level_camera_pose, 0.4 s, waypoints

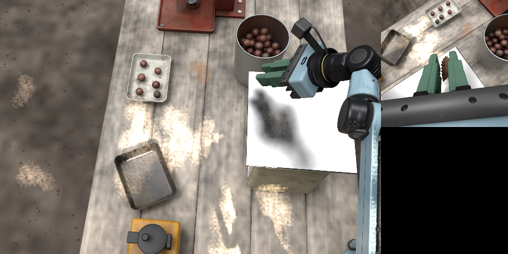R 153 726 439, -60 72 34, 49 0 87, 17. Camera 1010, 0 91 41, 100 0 0
R538682360440572534549500587017

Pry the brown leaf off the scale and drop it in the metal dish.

R504693350440574529544500590016
